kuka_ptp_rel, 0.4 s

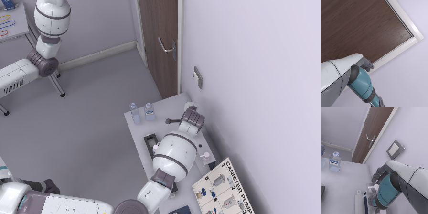R joints 88 54 -84 77 95 -49 -18, 817 -353 187, 0 0 -100, 80 60 0, 46, tips 21 25 153, 34 91 155, 9 91 155. L joints 76 13 -11 95 46 -66 86, 821 49 770, 30 -96 0, -96 -30 -2, 119, tips 21 14 152, 30 -130 154, 6 -130 154. Torso joints 556. Camera 312 -803 1458, 31 41 -86, 75 -66 -5

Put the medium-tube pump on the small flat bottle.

R: PTP_REL {A1 -0.16, A2 0.13, A3 0.06, A4 0.07, A5 0.00, A6 0.10, A7 -0.11}
R: GRIP(43.1)
R: SET_thumb({thumb_x 0.0, thumb_y 3.8, thumb_z 0.0})
R: SET_index({index_x 0.0, index_y -1.4, index_z 0.0})
R: SET_middle({middle_x 0.0, middle_y -1.3, middle_z 0.0})
L: PTP_REL {A1 0.00, A2 0.01, A3 0.00, A4 0.07, A5 -0.01, A6 -0.03, A7 0.04}
